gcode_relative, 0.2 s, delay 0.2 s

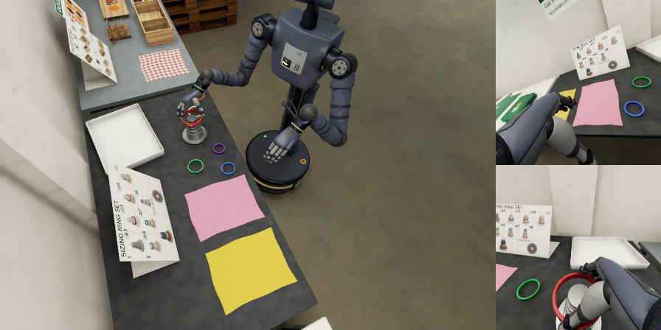R 569 -276 164, 39 45 -81, 81 -59 6, 96, tips 17 -13 123, 21 98 127, 3 103 125, -13 101 122, -28 94 107. L 509 200 243, 17 -17 -97, -98 0 -17, 96, tips 15 12 123, 21 -106 124, 4 -106 125, -13 -107 122, -28 -104 102. Base. Camera 1117 493 1159, -44 -31 -85, -64 77 5

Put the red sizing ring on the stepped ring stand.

T1 G91 G1 X0.3 Y-0.2 Z-29.2 A0.0 B0.0 C0.0 S86.2
T1 M100 (little) 0.2 1.8 -0.9
